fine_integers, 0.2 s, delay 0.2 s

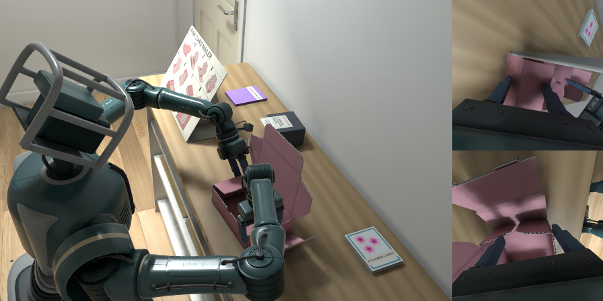R 479 -114 68, 12 1 -99, -99 -3 -12, 96. L 522 86 83, 16 -54 -83, 4 -83 55, 63. Base. Camera 19 -806 989, 35 70 -62, 91 -42 4
47867,-11350,6775,-21828,21229,-1199,9643,52227,8553,8267,25539,1106,1974,6342,0,0,0

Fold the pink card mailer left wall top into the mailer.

47901,-11469,6157,-21963,21345,-933,9674,52369,8120,7365,28460,941,2038,5646,6,6,3
